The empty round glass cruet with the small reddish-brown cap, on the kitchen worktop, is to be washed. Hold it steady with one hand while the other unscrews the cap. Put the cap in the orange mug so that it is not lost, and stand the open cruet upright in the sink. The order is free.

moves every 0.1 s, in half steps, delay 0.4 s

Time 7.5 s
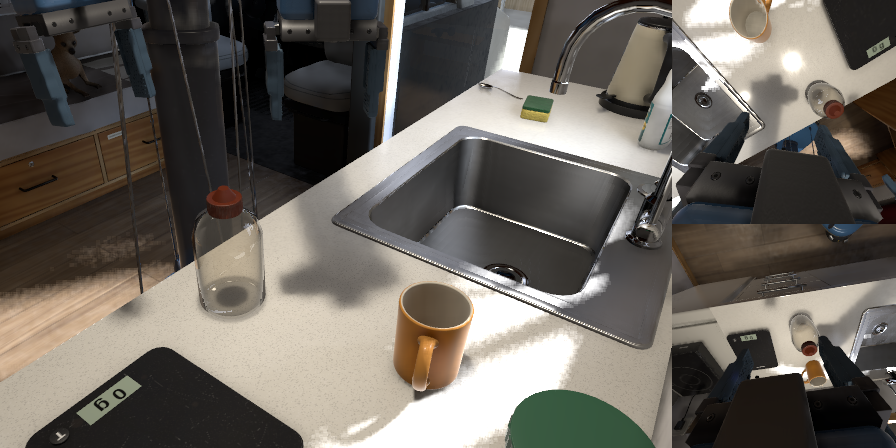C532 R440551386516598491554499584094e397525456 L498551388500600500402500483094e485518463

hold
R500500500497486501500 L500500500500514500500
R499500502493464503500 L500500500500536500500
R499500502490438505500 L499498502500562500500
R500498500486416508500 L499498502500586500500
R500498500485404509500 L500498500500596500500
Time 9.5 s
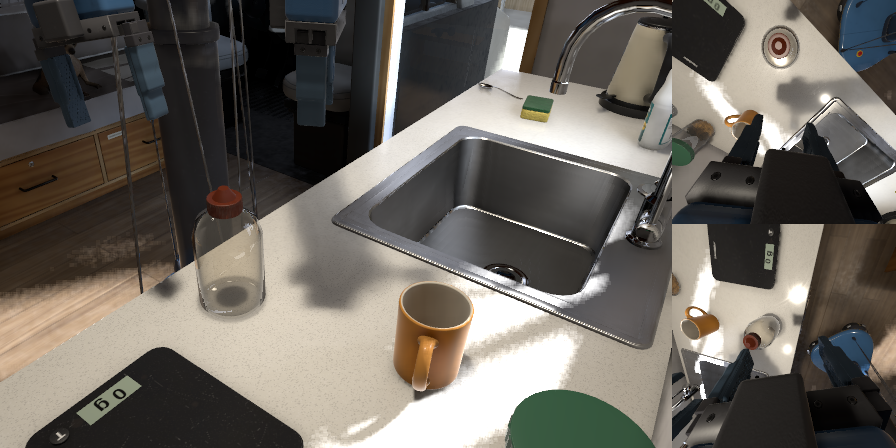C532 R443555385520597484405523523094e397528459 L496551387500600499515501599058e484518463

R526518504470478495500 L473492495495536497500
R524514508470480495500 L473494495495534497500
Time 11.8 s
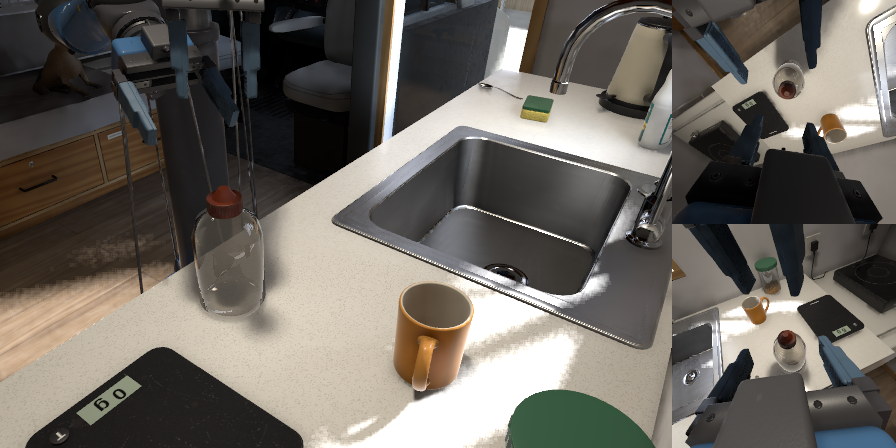C532 R460560395554550432421500438094e382553497 L470546383500599483597505524058e471523465

R500548500e499542502 L500548500e501544503
R499540502e500542500 L500542500e500542500
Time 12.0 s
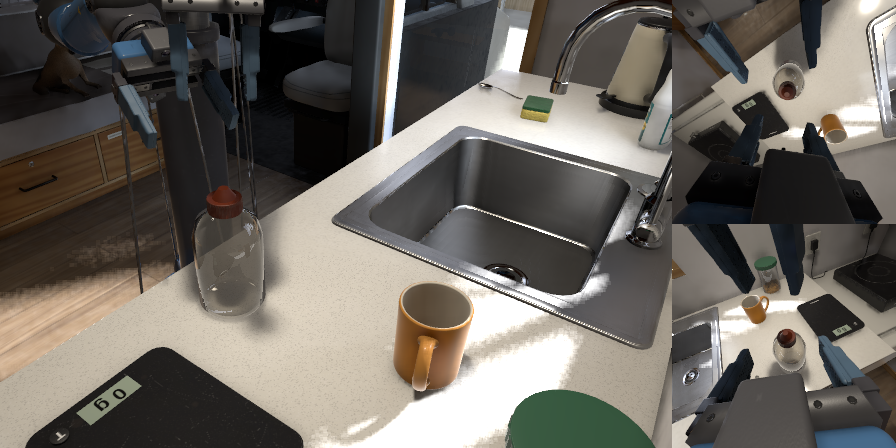C532 R460562396554550432421500438094e382554497 L470547383500598483597505524058e471524465

R499538502e500542500 L499538502e500540500
R500534500e501540498 L499532502e498538499
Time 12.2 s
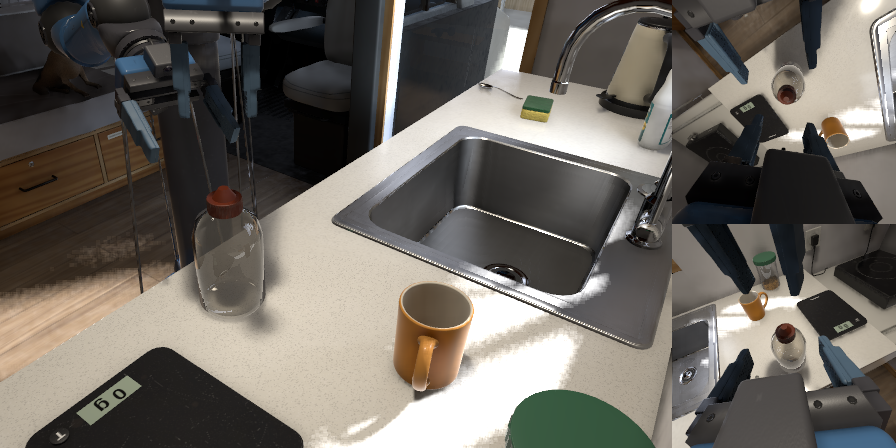C532 R460566396554550432421500438094e382559497 L470551384500599483597505524058e471529466

R500522500e502536497 L500522500e500532496
hold
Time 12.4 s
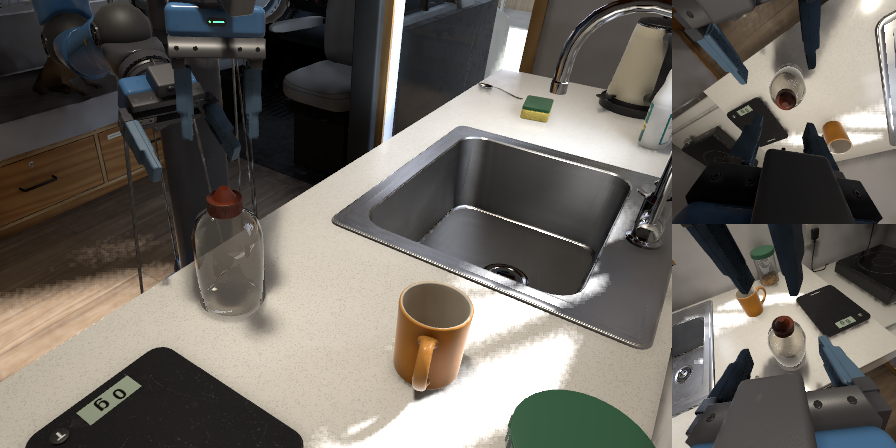C532 R460573395554550432421500438094e382564497 L470558383500599483597505524058e471534466

hold
hold
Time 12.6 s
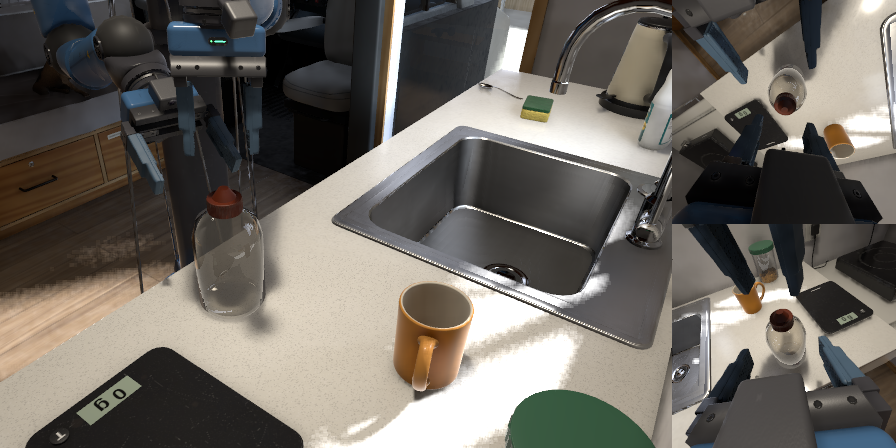C532 R460577395554550432421500438094e382568497 L470563383500599483597505524058e471539466

hold
hold
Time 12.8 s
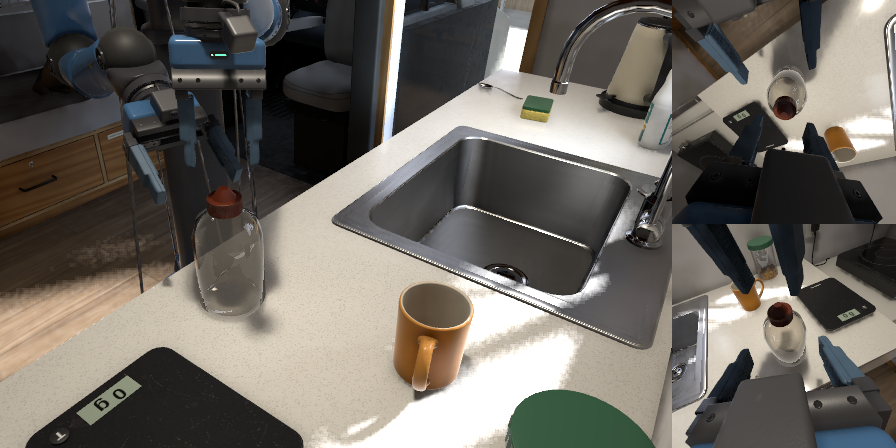C532 R460580395554550432421500438094e382572497 L470566383500599483597505524058e471542465

R504504498
R507508493
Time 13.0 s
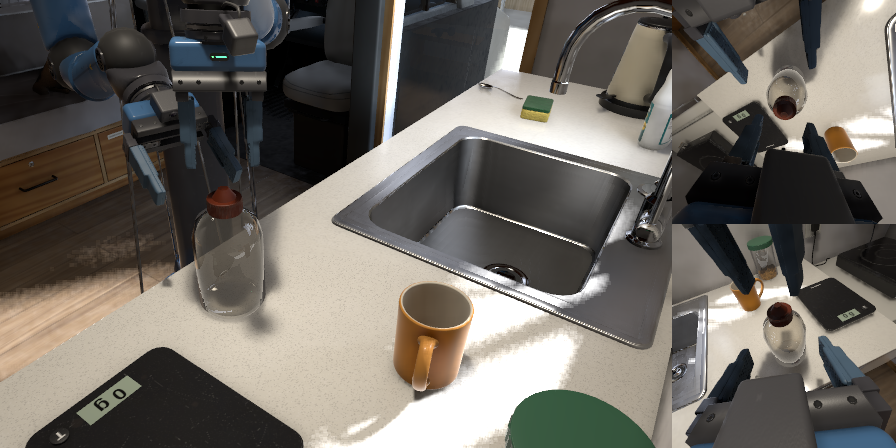C532 R460580395554550432421500438094e382573497 L470565383500599483597505524058e471543465

R512510484
R517514477
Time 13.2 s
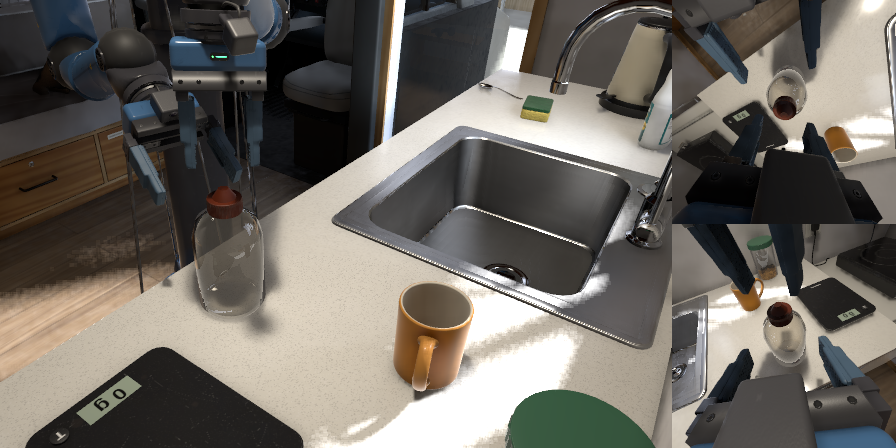C532 R460580395554550432421500438094e382573497 L470565383500599483597505524058e471543465

R520520472
R523524472
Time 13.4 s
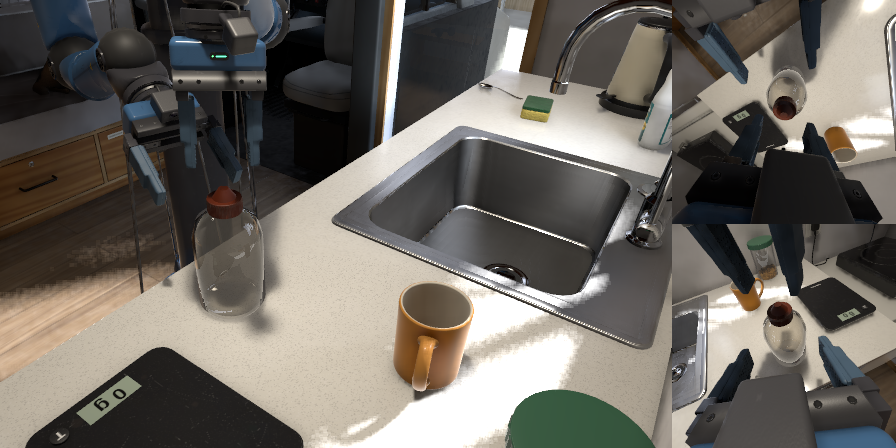C532 R460580395554550432421500438094e382573496 L470565383500599483597505524058e471543465

R524524470
R524524470 L499500502500500500494
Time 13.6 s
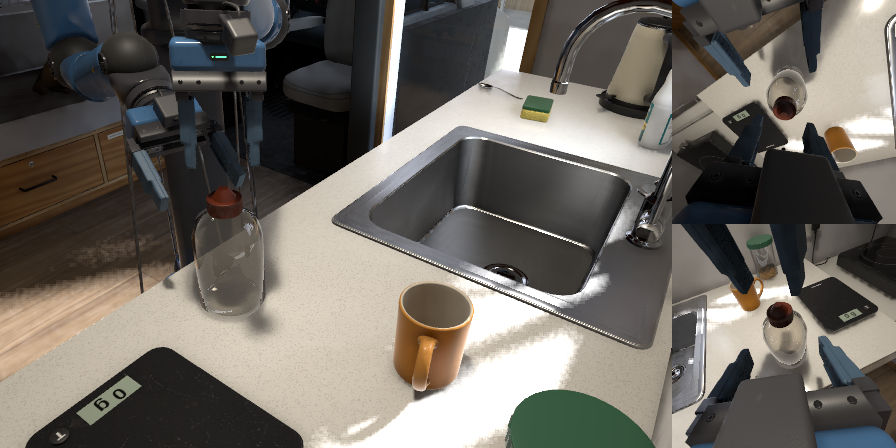C532 R462582394554550432421500438094e383572495 L470566383500599483597505524058e471543465

R523520472 L499504502503500499500
R519516477 L500510500507500500500
